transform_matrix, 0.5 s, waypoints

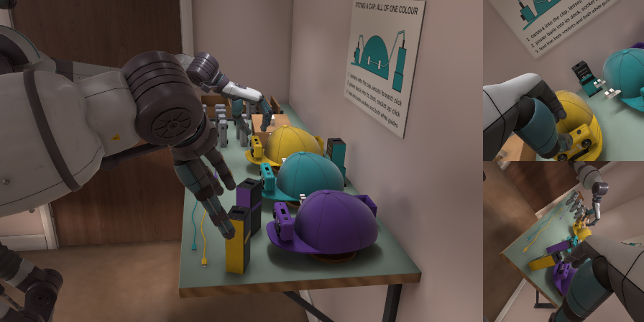R 694 -474 247, 43 1 -90, -1 100 0, 119, tips 21 -14 152, 30 130 154, 6 130 155. L 832 200 153, 24 -1 -97, -97 3 -24, 31, tips 20 -33 152, 25 -84 154, 5 -85 155. Base. Camera 669 -1065 573, 9 92 -39, 100 -9 0
right matrix: -0.901 -0.009 0.433 0.694 -0.007 1.000 0.007 -0.474 -0.433 0.004 -0.901 0.247; gripper: 0.119; thumb: 0.021 -0.014 0.152; index: 0.030 0.130 0.154; middle: 0.006 0.130 0.155
left matrix: -0.035 -0.970 0.241 0.832 -0.999 0.033 -0.011 0.200 0.003 -0.241 -0.970 0.153; gripper: 0.031; thumb: 0.020 -0.033 0.152; index: 0.025 -0.084 0.154; middle: 0.005 -0.085 0.155
base: 0.000 0.000 0.000

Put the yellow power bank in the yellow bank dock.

right matrix: -0.901 -0.009 0.433 0.694 -0.006 1.000 0.007 -0.474 -0.433 0.004 -0.901 0.246
left matrix: -0.307 -0.900 0.309 0.813 -0.946 0.325 0.007 0.124 -0.107 -0.290 -0.951 0.202; gripper: 0.069; thumb: 0.021 -0.012 0.153; index: 0.029 -0.104 0.154; middle: 0.006 -0.104 0.154
